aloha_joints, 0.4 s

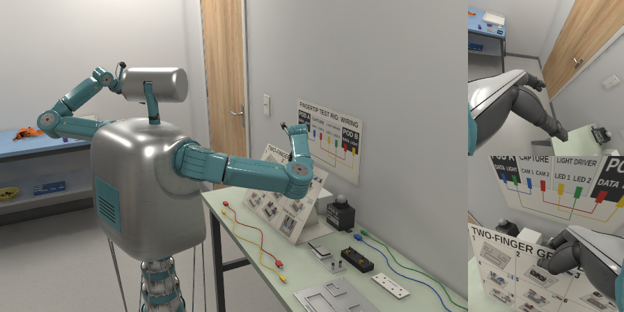R joints 75 45 -60 95 -111 68 -105, 584 -162 238, -6 61 -79, 93 -24 -26, 0, tips 16 40 123, 21 52 125, 5 51 124. L joints 92 133 -40 131 -71 72 -74, 281 458 484, 72 -46 -52, -33 -88 33, 96, tips 15 12 123, 21 -106 124, 4 -106 125. Torso joints 335. Base. Camera -593 -1160 849, 61 71 -35, 75 -66 -4
[1.612, 2.318, -0.701, 2.293, -1.242, 1.262, -1.287, 1.00, 0.015, 0.012, 0.123, 0.021, -0.106, 0.124, 0.004, -0.106, 0.125, 1.309, 0.781, -1.052, 1.652, -1.940, 1.181, -1.826, 0.00, 0.016, 0.040, 0.123, 0.021, 0.052, 0.125, 0.005, 0.051, 0.124, 0.335, 0.000, 0.000, 0.000]

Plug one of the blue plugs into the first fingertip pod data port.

[1.613, 2.319, -0.701, 2.293, -1.242, 1.262, -1.287, 1.00, 0.015, 0.012, 0.123, 0.021, -0.106, 0.124, 0.004, -0.106, 0.125, 1.313, 0.815, -1.043, 1.750, -1.944, 1.213, -1.761, 0.00, 0.018, 0.067, 0.110, 0.019, 0.032, 0.115, 0.005, 0.043, 0.120, 0.335, 0.000, 0.000, 0.000]
